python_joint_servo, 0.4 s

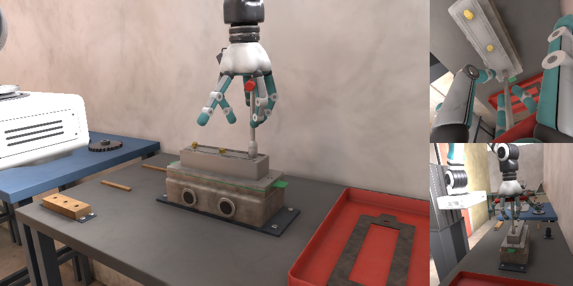R joints 27 17 119 0 44 57, 461 -207 220, 0 0 -100, 10 -99 0, 44, tips 0 -30 147, 113 -37 129, 17 24 146, -18 25 147, -113 -37 129. Torso joints 761. Camera -114 -528 350, 79 55 -27, 56 -83 -4
arm.servo_j([0.479, 0.296, 2.074, 0.001, 0.771, 0.987])
arm.gripper.move(0.044)
arm.move_thumb(0.000, -0.030, 0.147)
arm.move_index(0.113, -0.037, 0.129)
arm.move_middle(0.017, 0.024, 0.146)
arm.move_ring(-0.018, 0.025, 0.147)
arm.move_little(-0.113, -0.037, 0.129)
torso.move(0.761)

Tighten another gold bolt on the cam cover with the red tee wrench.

arm.servo_j([0.473, 0.308, 2.058, 0.008, 0.776, 1.428])
arm.gripper.move(0.041)
arm.move_index(0.119, -0.034, 0.122)
arm.move_ring(-0.019, 0.018, 0.146)
